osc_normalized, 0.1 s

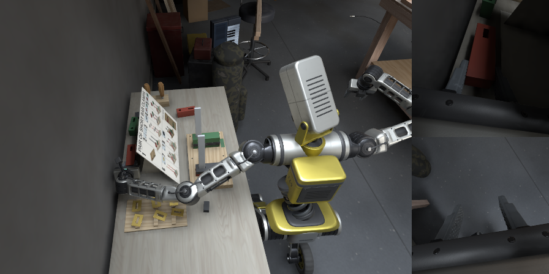R 386 -358 227, 40 -15 -91, -34 -94 0, 61. L 216 762 21, 89 4 -45, 4 -100 0, 42. Base. Camera -630 449 1102, 68 -5 -74, -8 -100 -1

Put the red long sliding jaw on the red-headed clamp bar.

[0.000, 0.000, 0.000, 0.000, 0.000, 0.000, -0.11, 0.000, 0.000, 0.022, 0.000, 0.000, 0.000, 0.97, 0.000, 0.000, 0.000]
